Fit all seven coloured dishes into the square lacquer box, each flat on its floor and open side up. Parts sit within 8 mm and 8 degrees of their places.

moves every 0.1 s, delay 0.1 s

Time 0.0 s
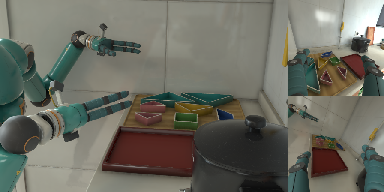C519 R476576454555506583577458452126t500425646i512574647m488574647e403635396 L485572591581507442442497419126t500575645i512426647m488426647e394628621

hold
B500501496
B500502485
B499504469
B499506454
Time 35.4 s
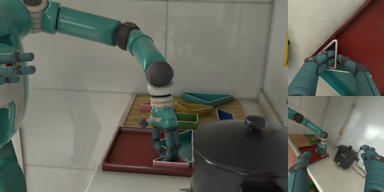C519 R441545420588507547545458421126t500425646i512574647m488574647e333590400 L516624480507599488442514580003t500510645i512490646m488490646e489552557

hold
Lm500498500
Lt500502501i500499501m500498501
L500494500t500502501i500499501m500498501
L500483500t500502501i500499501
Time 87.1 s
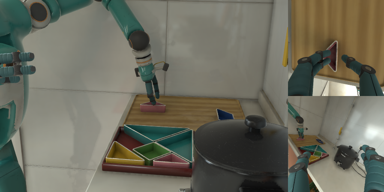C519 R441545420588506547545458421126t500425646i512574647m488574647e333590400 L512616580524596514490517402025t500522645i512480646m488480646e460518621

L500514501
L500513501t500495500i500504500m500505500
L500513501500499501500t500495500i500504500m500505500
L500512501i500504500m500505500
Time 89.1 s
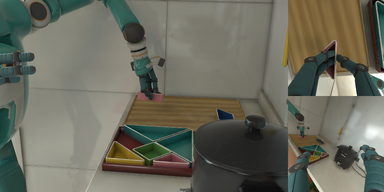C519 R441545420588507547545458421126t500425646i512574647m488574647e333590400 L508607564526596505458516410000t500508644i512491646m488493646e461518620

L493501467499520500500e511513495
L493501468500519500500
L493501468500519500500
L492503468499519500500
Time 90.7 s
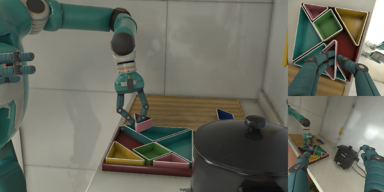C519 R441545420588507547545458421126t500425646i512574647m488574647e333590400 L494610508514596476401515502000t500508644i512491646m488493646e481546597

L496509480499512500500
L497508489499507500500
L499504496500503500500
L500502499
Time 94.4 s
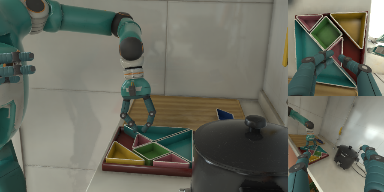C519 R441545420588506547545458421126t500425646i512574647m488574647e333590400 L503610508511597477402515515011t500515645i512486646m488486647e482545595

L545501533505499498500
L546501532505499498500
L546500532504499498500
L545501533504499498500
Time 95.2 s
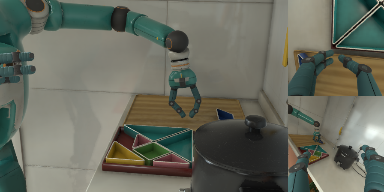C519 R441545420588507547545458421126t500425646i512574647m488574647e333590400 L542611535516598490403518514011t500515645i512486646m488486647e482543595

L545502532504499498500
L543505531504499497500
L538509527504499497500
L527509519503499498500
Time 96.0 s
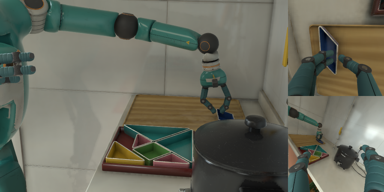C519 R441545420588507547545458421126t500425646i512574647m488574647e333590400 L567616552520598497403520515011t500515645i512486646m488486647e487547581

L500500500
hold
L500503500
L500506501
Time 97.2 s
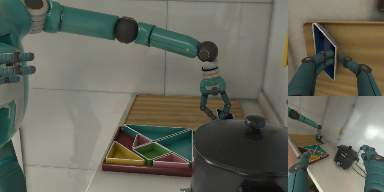C519 R441545420588506547545458421126t500425646i512574647m488574647e333590400 L567622553520598498403520514011t500515645i512486646m488486647e487550580

hold
Lt500496500i500504500m500505500
hold
Lm500505500
Lt500496501i500504501m500505500
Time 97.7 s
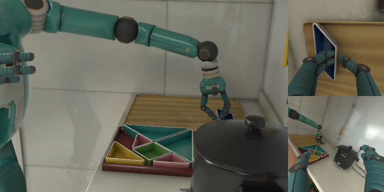C519 R441545420588507547545458421126t500425646i512574647m488574647e333590400 L567622553520598498403520514004t500511645i512489646m488490647e487550580

Lt500496501i500504501m500506500
Lt500501500i500505500m500501500
Lt500495498i500505498m500505498
Lt500483491i500513493m500514493
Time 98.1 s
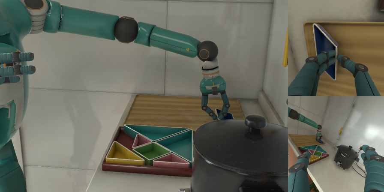C519 R441545420588507547545458421126t500425646i512574647m488574647e333590400 L567622553520598498403520514001t500511646i512492647m488492647e487550580

Lt500472483i500520488m500521488
Lt500470480i500522487m500524486
L501493500t500471482m500524487
L500482500t500472482i500522488
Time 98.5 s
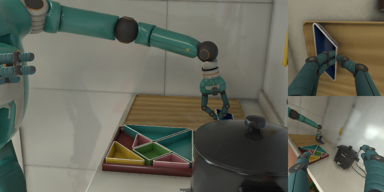C519 R441545420588507547545458421126t500425646i512574647m488574647e333590400 L567622553520598498403520514000t500508644i512493646m488493646e487550580

L499471500
L496464499
L486468493
L470480484
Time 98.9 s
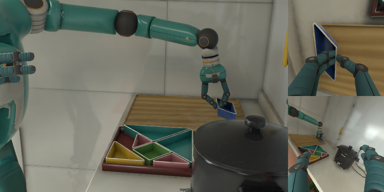C519 R441545420588506547545458421126t500425646i512574647m488574647e333590400 L565608552521598498403521514000t500508644i512493646m488493646e486543585

L456493479
L451498476499500500500
L450501475
L450502474
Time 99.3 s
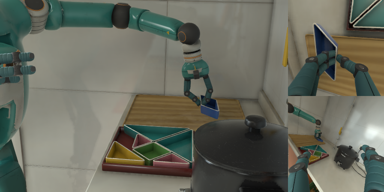C519 R441545420588506547545458421126t500425646i512574647m488574647e333590400 L545606543521598498403521514000t500508644i512493646m488493646e481539597

L450503474
L450502474499500501500
L450502475
L450502475
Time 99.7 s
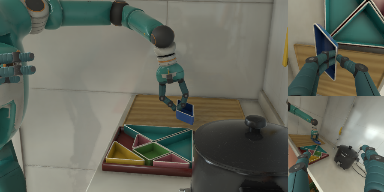C519 R441545420588506547545458421126t500425646i512574647m488574647e333590400 L523607532521598498403521514000t500508644i512493646m488493646e480538601

L450502475
L450501475
L450501474e507506488
L450502474499500501500
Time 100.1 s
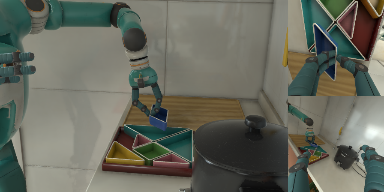C519 R441545420588507547545458421126t500425646i512574647m488574647e333590400 L502607522521598498403521514000t500508644i512493646m488493646e481540597

L452505476
L456509478
L466510482
L479508489
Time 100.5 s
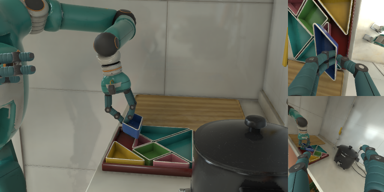C519 R441545420588507547545458421126t500425646i512574647m488574647e333590400 L483610513520598498403521514000t500508644i512493646m488493646e484547588

L490505495
L496503498
hold
hold
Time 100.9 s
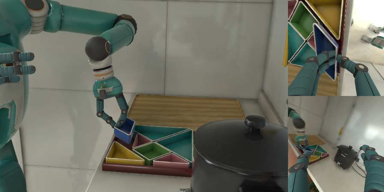C519 R441545420588507547545458421126t500425646i512574647m488574647e333590400 L480612512520598497403520514000t500508644i512493646m488493646e485549586

hold
L500503501501501499500
L500507501501502498500
L500510501501502498500
L500511501
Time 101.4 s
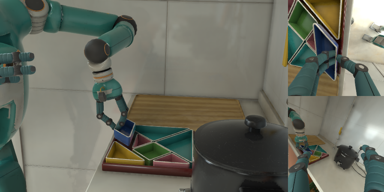C519 R441545420588507547545458421126t500425646i512574647m488574647e333590400 L480614512522598498404522516000t500508644i512493646m488493646e485551586

L500513501
L500512500
L500510500500500501500
L501508500
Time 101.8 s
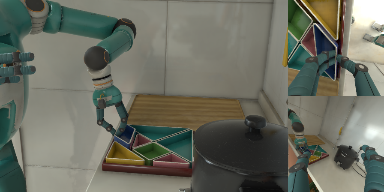C519 R441545420588507547545458421126t500425646i512574647m488574647e333590400 L480620513522598498404522516000t500508644i512493646m488493646e484553586

L501506500500500502500
L501503500500500502500
L501502500500500502500
L501502500501500502500
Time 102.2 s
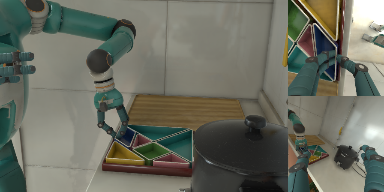C519 R441545420588506547545458421126t500425646i512574647m488574647e333590400 L481621513519598499403519516000t500507644i512493646m488493646e484554586

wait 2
L500502500t500473483i500523487m500525486
hold
Lt500479488i500518491m500519490
Lt500493497i500506498m500507498
Lt500501500i500499500m500499500
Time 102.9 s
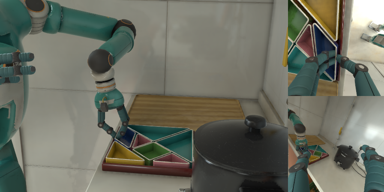C519 R441545420588507547545458421126t500425646i512574647m488574647e333590400 L481621513518598499403518516000t500507644i512493646m488493647e484554586

L500501500t500502500i500498500m500498500
Lt500504500i500498499m500497499
Lt500505500i500497499m500497499
L500500500
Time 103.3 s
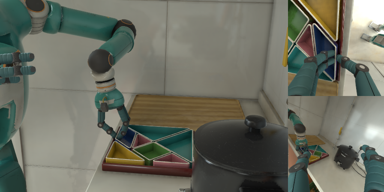C519 R441545420588507547545458421126t500425646i512574647m488574647e333590400 L481621513518598499403518516002t500509644i512489647m488489647e484554586

L500493500t500505501
L500484500t500505501
L500479500t500502501m500498500
L500481500i500499500
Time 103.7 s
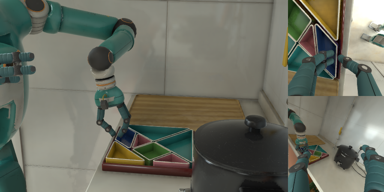C519 R441545420588506547545458421126t500425646i512574647m488574647e333590400 L481617512518598499403518516010t500514644i512487646m488487646e485551586

L500489500t500500501
L500496500
hold
hold
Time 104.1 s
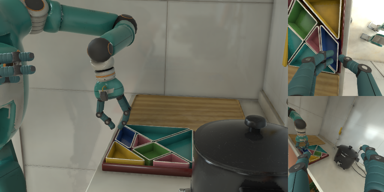C519 R441545420588507547545458421126t500425646i512574647m488574647e333590400 L481613513518598499403518516011t500515645i512486646m488486646e485549586

L503495500497497501500t500505500i500495500m500496500
L506490500493494502500t500514500i500487500m500487500
L508484501489492503500t500521500i500479500m500479500
L510480501487490504500t500526500i500474500m500474500
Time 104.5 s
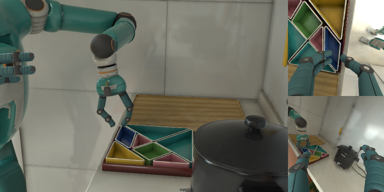C519 R441545420588506547545458421126t500425646i512574647m488574647e333590400 L483609512516598492402516507033t500526646i512476646m488476647e483546591

L512477501485488504500t500527500i500472500m500472500
L512478501485488504500t500527500i500471500m500472500
L512478501485488504500t500528500i500473500m500476500
L512478500485488504500t500525500i500475500m500475500
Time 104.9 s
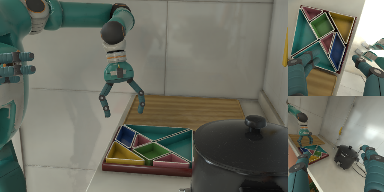C519 R441545420588506547545458421126t500425646i512574647m488574647e333590400 L488599512513596473401509487099t500559646i512442647m488443647e478539603

L511479501486489503500t500516499m500483499
L509482501489491503500
L506488500492494502500
L503494500495497501500m500499500
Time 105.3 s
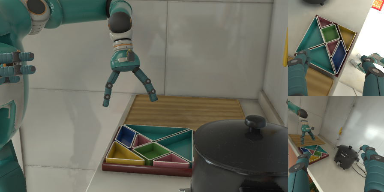C519 R441545420588506547545458421126t500425646i512574647m488574647e333590400 L492591512513590459404501472126t500574646i512426647m488426646e474533609

L501498500
hold
hold
hold
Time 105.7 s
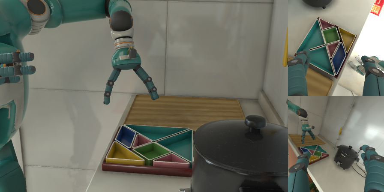C519 R441545420588506547545458421126t500425646i512574647m488574647e333590400 L492591512513590458404501472126t500575645i512426647m488426647e473532610

hold
hold
hold
hold
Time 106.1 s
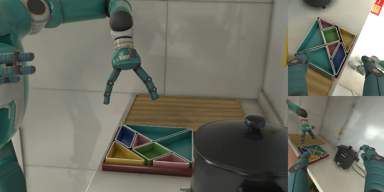C519 R441545420588507547545458421126t500425646i512574647m488574647e333590400 L492591512513590458404501472126t500575645i512426647m488426647e473532610

hold
hold
hold
hold
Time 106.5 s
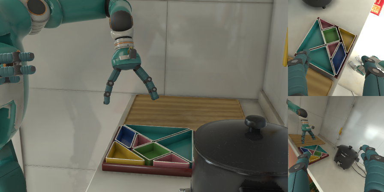C519 R441545420588507547545458421126t500425646i512574647m488574647e333590400 L492591512513590458404501472126t500575645i512426647m488426647e473532610

done
